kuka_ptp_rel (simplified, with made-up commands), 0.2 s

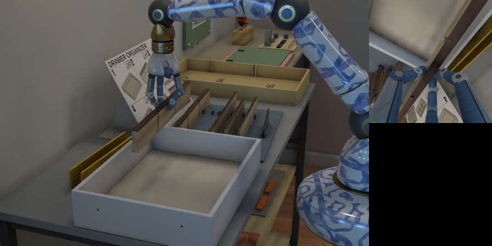R joints 11 34 1 66 0 79 2, 596 -100 178, 0 0 -100, 98 -21 0, 9, tips 0 -17 146, 6 9 143, -5 9 143. Torso joints 484. Camera 368 1355 696, 11 -93 -36, -99 -12 0

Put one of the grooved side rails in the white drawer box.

PTP_REL {A1 -5.37, A2 2.50, A3 0.57, A4 -3.98, A5 -0.26, A6 1.45, A7 6.28}
GRIP(10.6)
